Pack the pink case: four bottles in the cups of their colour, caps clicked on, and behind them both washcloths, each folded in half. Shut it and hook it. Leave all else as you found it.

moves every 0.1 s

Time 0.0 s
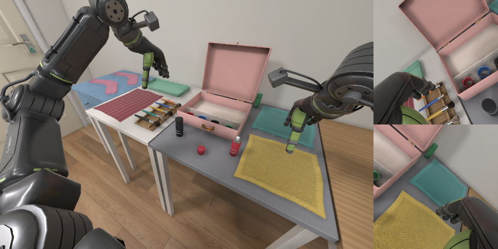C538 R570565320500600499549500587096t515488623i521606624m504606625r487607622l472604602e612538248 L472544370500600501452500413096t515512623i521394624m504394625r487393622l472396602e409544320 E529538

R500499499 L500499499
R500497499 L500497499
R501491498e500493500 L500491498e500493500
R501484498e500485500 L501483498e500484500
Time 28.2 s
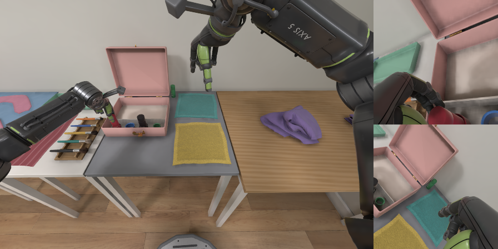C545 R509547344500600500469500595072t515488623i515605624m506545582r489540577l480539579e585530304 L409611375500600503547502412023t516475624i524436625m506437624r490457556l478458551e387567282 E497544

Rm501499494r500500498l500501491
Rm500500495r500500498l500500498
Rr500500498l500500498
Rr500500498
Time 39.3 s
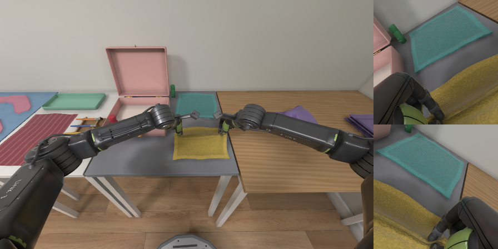C545 R539621357484599500499500600000t509542622i518553624m506545563r490543556l478541551e610570288 L492619357516599500501500400000t511460623i518451623m506455563r490457556l478458551e415579297 E497544

R501472499i504476488 L498478500
R500463499 L498467500
R500460498 L499461499e501479507
R500458498t509523490 L498458499e501477507
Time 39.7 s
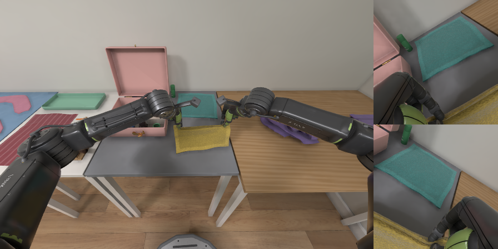C545 R539605357484599500499500600000t508542622i517553625m506545563r490543556l478541551e610564288 L492605358516599500502500400000t511460623i518451623m506455563r490457556l478458551e415572299 E497544

R500458499e500480503 L498458500e502478506
R500457499 L499458500e502478505
R500459499 L499459500
R500465499i505475487 L498465499
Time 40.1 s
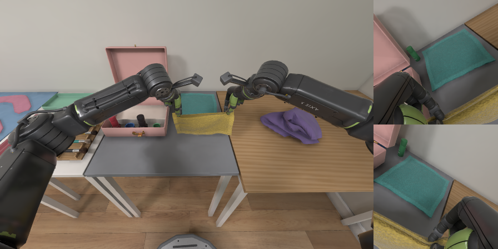C545 R539587357484599500499500600000t508542622i517553625m506545563r490543556l478541551e610556290 L492587358517599500501500400000t511460623i518451623m506455563r490457556l478458551e416563302 E497544

R500473499 L498472499
R500485499 L498484499
R500494499
hold
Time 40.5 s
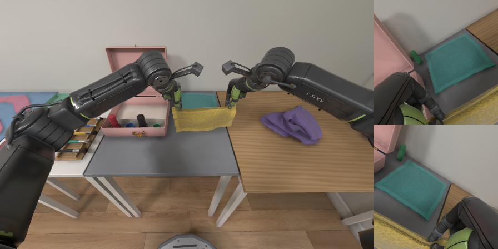C545 R539582357484599500499500600000t508542622i517553625m506545563r490543556l478541551e609553290 L492582357517599500501500400000t511460623i518451623m506455563r490457556l478458551e417559303 E497544

hold
hold
hold
B504501501
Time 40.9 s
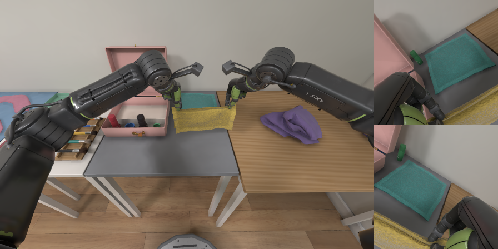C545 R539582357484599500499500600000t508542622i517553625m506545563r490543556l478541551e609553290 L492582358517599500501500400000t511460623i518451623m506455563r490457556l478458551e417559303 E497544

B513504502
B523507503
B532510504
B540513506
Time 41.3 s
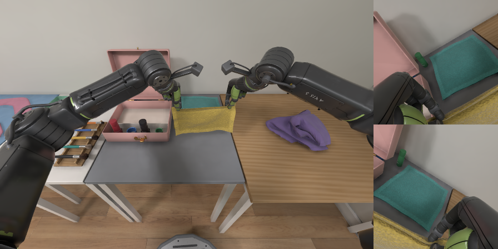C544 R539582358484599500499500600000t508542622i517553625m506545563r490543556l478541551e610553289 L491582358516599500501500400000t511460623i518451623m506455563r490457556l478458551e417559301 E497544

B546515507
B550516507
B553517507
B554517508
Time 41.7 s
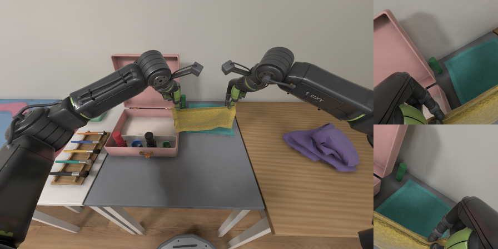C545 R539582357484599500499500600000t508542622i517553625m506545563r490543556l478541551e610553288 L492582358517599500501500400000t511460623i518451623m506455563r490457556l478458551e418559300 E497544

B553517508
B550516507
B546515506
B541513506
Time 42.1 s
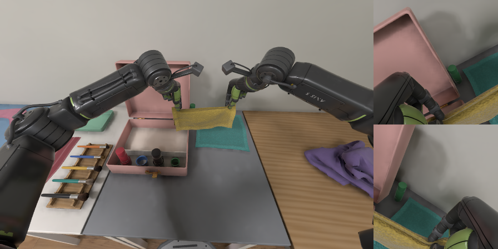C545 R540582357484599500499500600000t508542622i517553625m506545563r490543556l478541551e611553287 L492582357517599500501499400000t511460623i518451623m506455563r490457556l478458551e418559300 E497544

B533511505
B524508504
B515505502
B507502501
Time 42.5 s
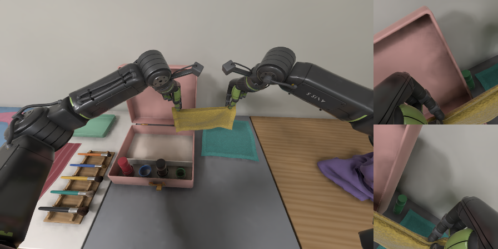C545 R540582356484599500499500600000t508542622i517553625m506545563r490543556l478541551e610553289 L492582357517599500501499400000t511460623i518451623m506455563r490457556l478458551e417559301 E497544

hold
hold
hold
hold
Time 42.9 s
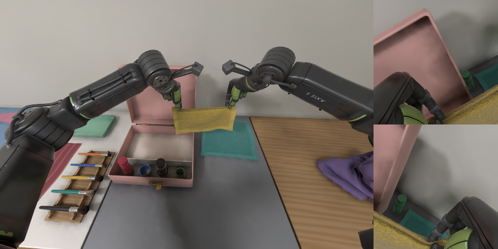C544 R539582357484599500499500600000t508542622i517553625m506545563r490543556l478541551e609553291 L492582357517599500501500400000t511460623i518451623m506455563r490457556l478458551e416559303 E497544

hold
hold
hold
hold
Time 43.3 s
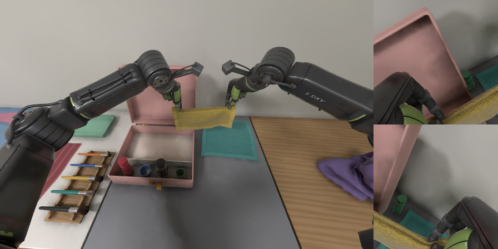C545 R539582357484599500499500600000t508542622i517553625m506545563r490543556l478541551e609553290 L492582357517599500501500400000t511460623i518451623m506455563r490457556l478458551e417559302 E497544

R499499499 L499499499
R499499499 L499499499
R497499499 L495499499
R486498499 L483497499
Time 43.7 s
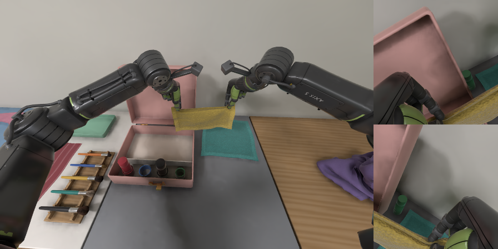C545 R538582357484599500499500600000t508542622i517553625m506545563r490543556l478541551e609553291 L490582357516599500501500400000t511460623i518451623m506455563r490457556l478458551e416559302 E497544

R472496498 L469495500500501500500
R458494497500501500500 L456494500
R450493497500502500500 L448494500500502500500
R447495497500502499500 L445495500500502500500
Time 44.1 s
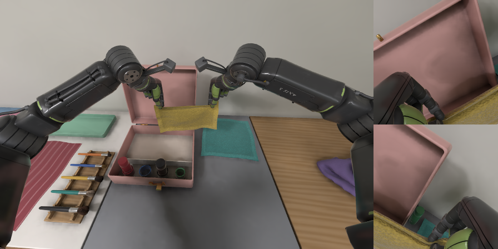C545 R520580357484599500501500600000t508542622i517553625m506545563r490543556l478541551e598551300 L472580358517599500499500400000t511460623i518451623m506455563r490457556l478458551e404560296 E497544

R448498497500502499500 L446497500500502500500e465500476
R449502496500502500500 L447502500e465501473
R452509496500502500500 L451509500500501500500
R464518497 L463518500500501500500
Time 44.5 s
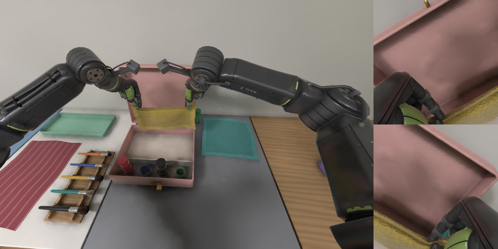C545 R499582356484599500503500600000t508542622i517553625m506545563r490543556l478541551e580549309 L451582358517599499497500400000t511460623i518451623m506455563r490457556l478458551e390561286 E497544

R478524499500501500500 L476524500
R491529499 L489528500
R500530499 L498529499
R502530497 L501529497
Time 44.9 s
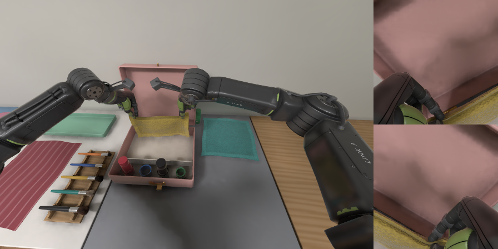C545 R495593356484599500504500600000t508542622i517553625m506545563r490543556l478541551e575555311 L447593358517599499496499400000t511460623i518451623m506455563r490457556l478458551e386566280 E497544

R502529495 L500528494
R501526491 L499525491499500500500
R501523488499500500500 L499522488
R501521485498500500500 L499520485499500501500
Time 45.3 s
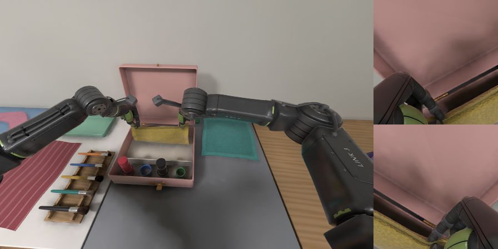C545 R494605352484599499504501600000t508542622i517553625m506545563r490543556l478541551e576561310 L446606354517599498496498400000t511460623i518451623m506455563r490457556l478458551e384571277 E497544

R501518484498500500500 L499518483498500501500
R501518483498500500500 L499517483498500500500
R501518483497500500500 L499517483498500500500
R501517483497500500500 L499516484497500501500
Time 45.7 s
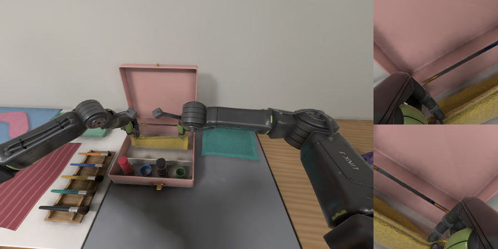C545 R494613345484599496504505600000t508542622i517553625m506545563r490543556l478541551e577565309 L446613347517598495496495400000t511460623i518451623m506455563r490457556l478458551e382574272 E497544

R501516484497501500500 L500515484497500501500e496501493
R501516485497500500500 L500515485497500500500e496500493
R501515485497500500500 L499514485497500500500
R501515485497500500500 L499514485497500501500
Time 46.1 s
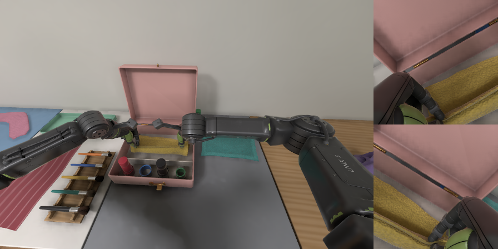C545 R493620339483598492504509600000t508542622i517553625m506545563r490543556l478541551e577569308 L446621341516598490496491401000t511460623i518451623m506455563r490457556l478458551e380575269 E497544

R501514485496500500500 L499514486497500501500
R501514486496500500500 L500513486496500500500
R501513487497500500500 L500511488497500500500
R501507492 L500506492
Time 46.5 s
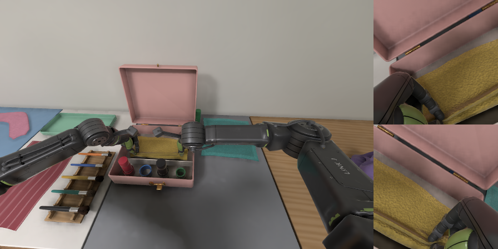C545 R493626333483598488504513599000t508542622i517553625m506545563r490543556l478541551e577573308 L445625336516598487496487401000t511460623i518451623m506455563r490457556l478458551e379576267 E497544

L500504495
R501500498
hold
Ri504476488 Lt507477490i503519490
R501499499t508511496i502488494m500500502r500499502l500499501 Lt506488495i501508496m500500502r500501502l500501501
Rt507491501i499508499m500499504r500498506l501498505 L500502498t504508500i498488501m500501507r500503506l501503504
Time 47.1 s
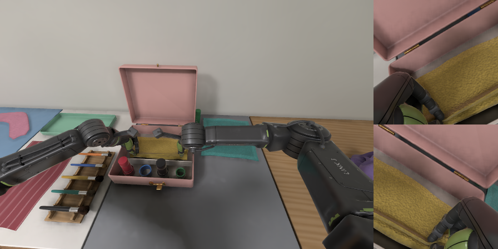C545 R493626333483598487504513599000t508542622i517553625m506545563r490543556l478541551e577573308 L445625336515598487496487401000t511460623i518451623m506455563r490457556l478458551e379576267 E497544

R501498499t507478502i498521500m500499509r500499506l501497506 Lt504520502i497475502m500503508r500503509l500501506
R501495499t508476502i498524501m500499506r500499504l501499507 L500499499t503523503i497474503m500501508l500501508
R500484499t503481501i498519501r500500502 L500489499t501516502m500500505l500500508
R500474500t500493500i499506500m500500504r500500502 L500477500499500499500m500499503r500500502
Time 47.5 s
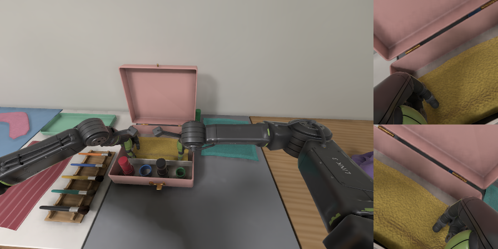C545 R493623333483598487504514599026t516519624i515576625m506543570r490541562l479539558e577572308 L445623336515598486496487401022t515479625i515426625m506457572r490460565l479461559e379576267 E497544

R500467499r500500502 L501468499t500504500m500500502l500500502
R502466498t499501500i500498500r500500502l500500501 L501466499t500501500m500500501
R506471500 L503472498l500500499
R513479504r500500502 L508479496
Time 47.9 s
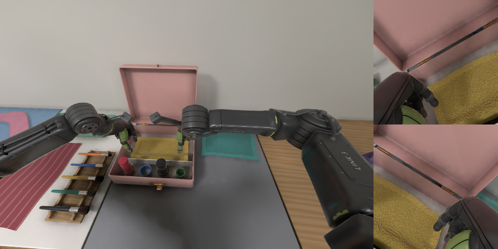C545 R494610333483598487504513599027t515518624i515576625m506543574r490541564l479539560e578564309 L445610336516598486496486401026t515482625i515425626m506457574r490460566l478461561e378571269 E497544

R528489509501500499500r500499501 L520487492500501500500
R542497514502499499500r500499501 L534493488501502501500
R552502518502499499500 L547496490501502501500e523504529
R558505519502499499500 L556497494502503501500e531505536
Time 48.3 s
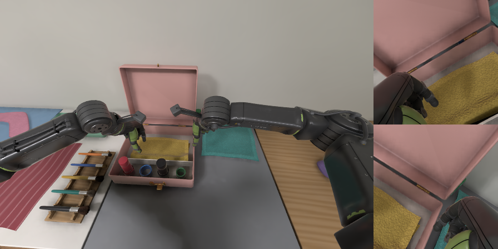C545 R511608339485598489504511599027t515518624i515575625m506543574r490540566l479539560e593562303 L459607332515598486494487401026t515482625i515425626m506457574r490460566l479461560e384572277 E497544

R559506519503499498500 L560500499502504501500e538508538
R558507519504499498500 L560502503502504501500e544508537
R557508520504499498500 L558502507503504501500
R557508520504499498500 L557503510503504500500
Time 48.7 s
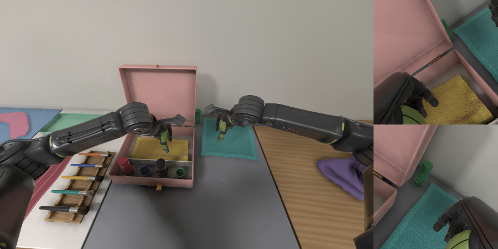C545 R536611348488599494502507600027t515518624i515575625m506543574r490540566l479539560e610562290 L484608333512599489489491401026t515482625i515424626m506457574r490460566l479461560e403575293 E497544

R557509519503499498500 L557505514503504500500
R557510519503500498500 L556506517503504501500
R554510519503500498500 L554506520503504501500e551499517
R549510517503499499500 L552507524503504500500e550496513
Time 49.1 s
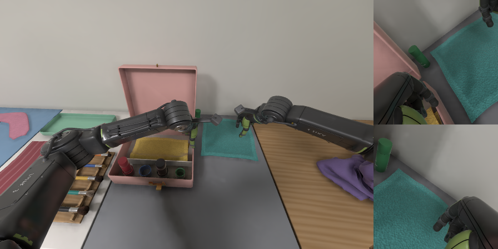C545 R559615356490599497501503600027t515518624i515575625m506543574r490540566l479539560e619562278 L507610340511599491483493402026t515482625i515424626m506457574r490460566l479461560e426576302 E497544

R538509513503499499500 L548508530503503500500e549496509
R525507508 L541509535503503500500
R511503503 L527510542503503500500e539493503
R502499500 L513510544503502500500e528486502
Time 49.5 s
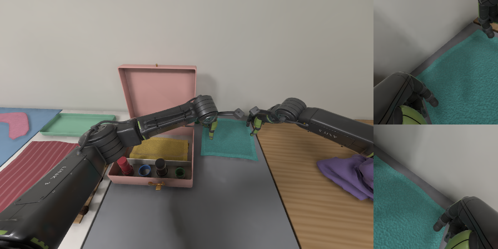C545 R574620361491600500500500600027t515518624i515575625m506543574r490540566l479539560e621562274 L528615357508599494477496403026t515482625i515424626m506457574r490460566l479461560e446573305 E497544

L499508537503501499500e516485503
L491504526502501499500e505489502
L491501513e500494501
hold
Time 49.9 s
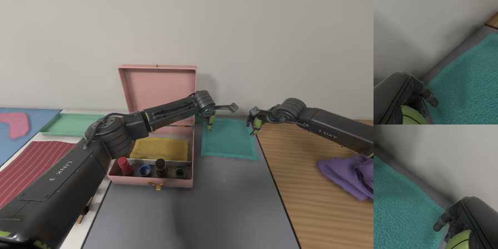C545 R574620361491600500500500600027t515518624i515575625m506543574r490540566l479539560e621562274 L527618368508600496475498403026t515482625i515424626m506457574r490460566l479461560e450568306 E497544

hold
hold
R499508499 L499508499
R499517500 L498518499
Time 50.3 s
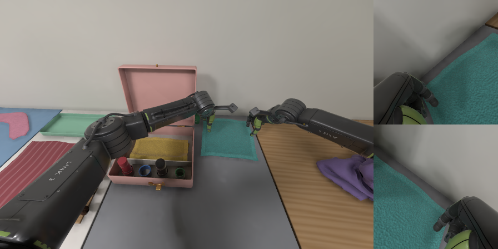C545 R574621361491600500500500600027t515518624i515575625m506543574r490540566l479539560e621563274 L527619369509600496476499403026t515482625i515424626m506457574r490460566l479461560e450569306 E497544

R499522500 L498523498
R499521499 L498523498501500500500
R499518499500501500500 L499520498
R499514499 L499514499
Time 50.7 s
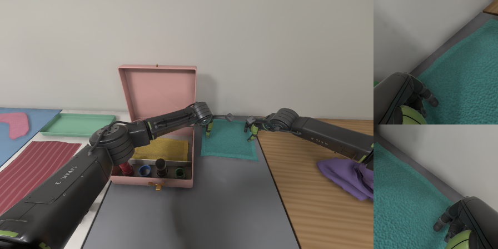C545 R574631361491600500501500600027t515518624i515575625m506543574r490540566l479539560e620566275 L527630368508600497476499403026t515482625i515424626m506457574r490460566l479461560e451575304 E497544

R499507499 L499508499
hold
hold
R500502499t500505500i500495500 L499503499t500493500i500506500
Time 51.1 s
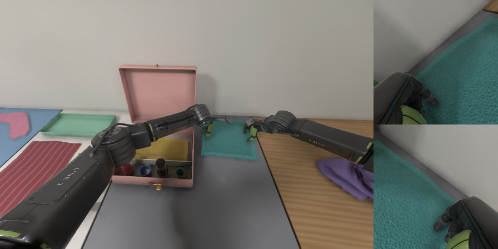C544 R574632362491600500501500600027t515518624i515575625m506543574r490540566l479539560e620567276 L527631369509600498476500403026t515482625i515425625m506457574r490460566l479461560e451576305 E497544

Rt500511500i500489500 L498502498t500487500i500512500
hold
Rt501500500i501488500 Lt500486499i500501499
Rt500498500i501487500 Lt500494498i501509498
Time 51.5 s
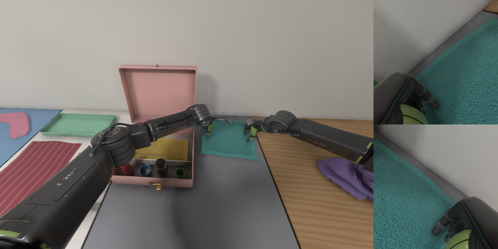C544 R574632362491600500501500600021t515520625i515568626m507543574r490540566l479539560e620567276 L527631369509600498476500403015t515472625i515428626m506457574r490460566l479461560e451576305 E497544

Rt500509498i501493498 Lt501485495i502520495m500500498r500499498l500500498
R499503498t501522495i503483494m500500497r500500498l500500498 Lt502476491i504531491m500500497r500500497l501500497
Rt503534491i505474489r500500497l501500497 Lt503474490i505530489m500500497
Rt503533490i504476490m500500497 Li504519492m500500497r500500497l501499497
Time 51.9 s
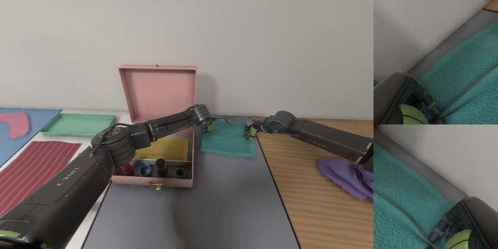C544 R574633362491600500501500600000t516534622i519551621m507543571r490540564l479539558e620567276 L526631369509600497476500403000t517460621i517444623m506457571r490460563l479461557e451576305 E497544

Ri502486494m500500497r500500497l501501497 L499501499m500500497r500500497
Rt502522492i501486493m500500497r500500497 Li500518492m500500497l500500498
Ri500485493m500500497l500500498 Li494514493m500500497r500500497l500500498
Rt502523491m500500497r500500497l500500498 Lm500500497l500500498
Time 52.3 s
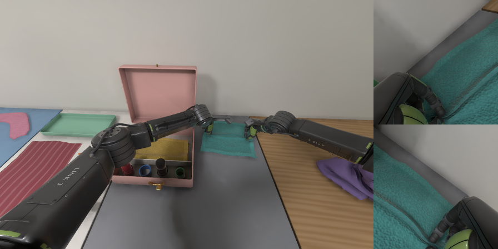C544 R573633362491600500501500600000t514534623i517551622m507544568r490540561l479540555e620567276 L527631369509600497476499403000t514458621i522447622m506457567r490460560l479460554e451576305 E497544

R501499500t503524491i503483492m500500497l500500498 L498499500t504483493i498517492m500500497r500499497l500499498
R501495500m500500497r500501497l500501498 L498495500m500500497l500499498
R500489499t504525490i504482491m500500497l500501498 L497489500500500500500t505482493i500518492r500499498l500499498
R500481499i503481491l500501498 L498482499t506481492i502519491m500499498r500499498
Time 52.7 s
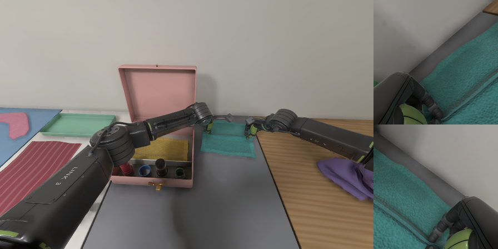C545 R573630361491600500501500600000t514535623i517552623m507544564r490541558l479541552e620566275 L526628368509600497476499403000t510458621i517447623m506457564r490459557l478459552e451575304 E497544

R500474499i503480490m500501498r499501499 L498475499i504520491l500499499e498486504
R500472498t504525490r499501499l500501499 L498473499t508480491i504520490r500499499e498484504
R499481498i504480490m500501499 L499482499m500499499r499498499
R499493499r500501499 Lt508479491i504520490
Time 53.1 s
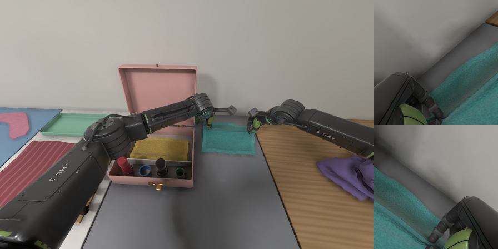C545 R574621361491600500501500600000t514535623i517551623m507545563r490542557l478542551e621563274 L527620368509600497476499403000t510458621i517447623m506455563r490458556l478458551e449570306 E497544

Rt504526489i504479490 L499499499
Rr500501499 Li504521490
Rt504527489 Lt508478491
Ri504479489 Li504521489
R500496498 L499497499t508477490i504522489
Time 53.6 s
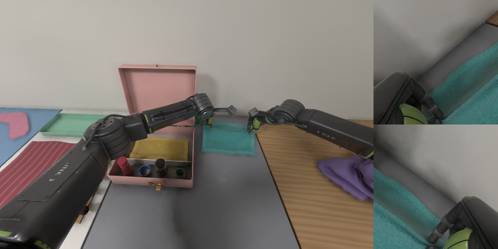C545 R574621361491600500501500600000t514535624i517551623m507545563r490543556l478542551e621563274 L526620368509600497476499403000t510458622i517448624m506455562r490457556l478458551e449569306 E497544

R500485499t504528488i504478489 L498488499
R500472499 L498477499
R501467498 L498471499t508476489i504522488e500478504
R502468496t504529488i504478488 L500469497e501474504
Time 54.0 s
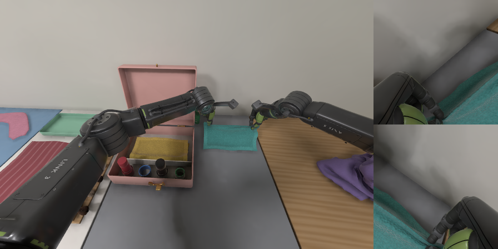C545 R574612361491600500501500600000t514535624i518550624m507545563r490543556l478542551e622560273 L526612368509600497476499403000t511458622i517448624m506455562r490457556l478458551e448564307 E497544

R504468490500499499500 L503468490e501477503
R506466484 L505467483
R499461478500499500500i504477488 L498461478500499500500
R488457476 L487456476t508476489
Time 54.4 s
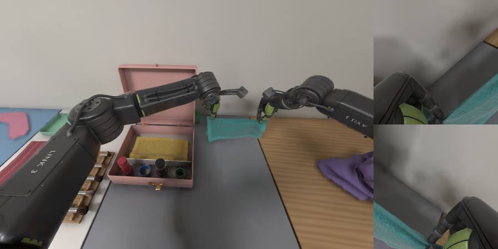C545 R576599356491600500500500600000t514535624i517551624m507545563r490543556l478542551e624556269 L528599363509600497476500403000t510458622i517448624m506455562r490457556l478458551e446555307 E497544

R476458479500499500500 L474457478
R467461482 L465462481499499500500
R460467485499498500500t504530487e489486520 L458467484e463484495
R456471488 L455471487499499501500e462489493
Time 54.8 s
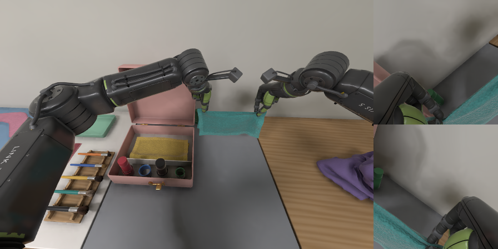C545 R562580348491600500498500600000t515534624i518550624m507545563r490543556l478542551e622551273 L514580354509600498478500403000t510458622i517449624m506455562r490457556l478458551e431547307 E497544

R452476491500498500500 L451476490500498501500e461495491
R450481494 L448481492
R448485497499499500500 L447485495499499500500
R446490500499498500500 L446490498499498500500
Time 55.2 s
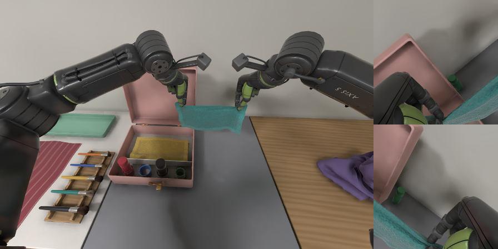C545 R541572345491600500496500600000t515535624i518550624m507545563r490543556l478542551e612546287 L493572350509600498480500402000t510458622i517449624m506455562r490457556l478458551e414546302 E497544

R446496503 L445496501
R446502506500499500500 L445502504500499500500
R447507509500499500500 L447507508500499500500e467508479
R449512512500499500500 L449512511500499501500e469508478
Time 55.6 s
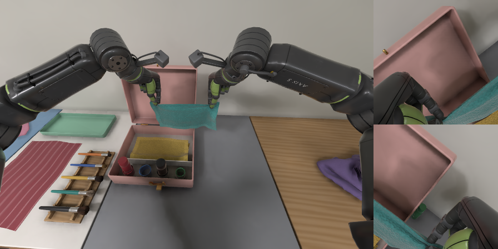C545 R518572348491600499494500600000t515535624i518550624m507545563r490543556l478542551e595543301 L470572352510600498482499402000t510458622i517449624m506455562r490457556l478458551e398549293 E497544

R452519515500499500500 L451518513500499501500
R456523517501499500500 L455522516500499500500
R463525517 L463525516500499500500
R472524515500499500500 L471523514
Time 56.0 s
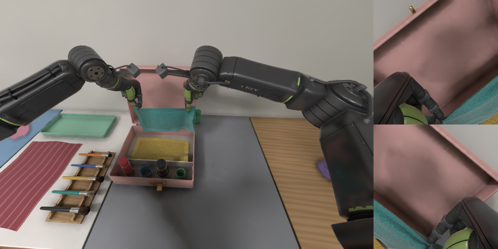C545 R501581355492600499493500600000t515535624i518550624m507545563r490543556l478542551e578547309 L453581358509600497483499401000t510458622i517449624m506455562r490457556l478458551e389555285 E497544

R484524509 L483523508
R495526503 L494524503
R500528500 L500527499
R501530498 L501529497500499501500
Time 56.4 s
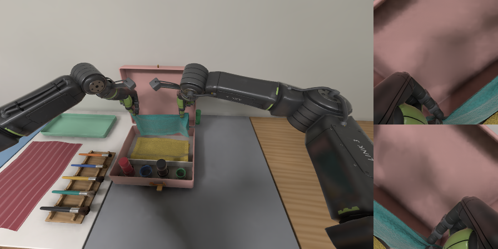C545 R495594358492600499492500600000t515535624i518550624m507545563r490543556l478542551e574552311 L447594361509600497483499401000t510458622i517449624m506455562r490457556l478458551e387561282 E497544

R501529494 L500528493
R501526489499500501500 L500525490499500500500e495507494
R500523486498500501500 L500521486
R501520484498500500500 L500518483498500500500
